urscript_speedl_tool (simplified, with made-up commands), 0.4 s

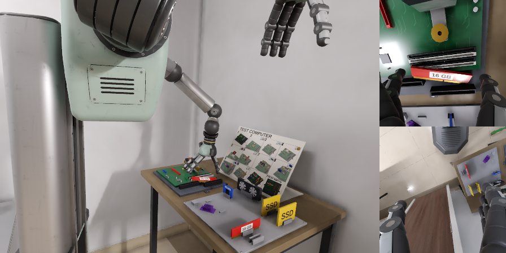R 203 -92 469, 0 100 0, -20 0 98, 126, tips 0 -75 145, 23 74 147, 0 74 147, -23 74 147. L 97 426 1103, -9 100 -1, 94 9 32, 126, tips 0 76 145, 23 -102 129, 0 -74 146, -23 -99 132. Base. Camera 482, 1 18 98, 100 -5 0

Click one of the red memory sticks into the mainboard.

right: speedl(in_tool([0.000, 0.000, 0.000, 0.00, 0.00, 0.00]), a=5)
right: rq_move(0)
right: set_thumb([0.000, 0.000, 0.000])
right: set_index([0.000, 0.000, 0.000])
right: set_middle([0.000, 0.000, 0.000])
right: set_ring([0.000, 0.000, 0.000])
left: speedl(in_tool([-0.004, 0.001, 0.011, 0.02, -0.25, 0.12]), a=5)
left: rq_move(0)
left: set_thumb([0.000, 0.000, 0.000])
left: set_index([0.000, 0.000, 0.000])
left: set_middle([0.000, 0.000, 0.000])
left: set_ring([0.000, 0.000, 0.000])
set_base([0.000, 0.000, 0.000])
